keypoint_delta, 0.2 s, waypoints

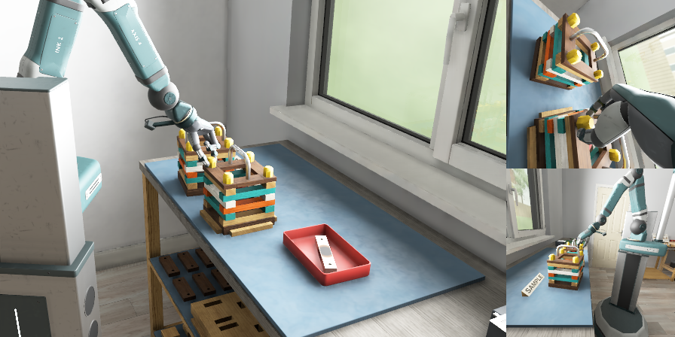R -100 540 1357, 34 92 -18, 47 0 88, 14, tips 15 26 124, 17 67 125, 7 43 71. Base. Camera 714, 1 38 92, 100 -3 0

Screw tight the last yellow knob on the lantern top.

R500500500502500504498500496t500502500i499499500m500500503 B500500500
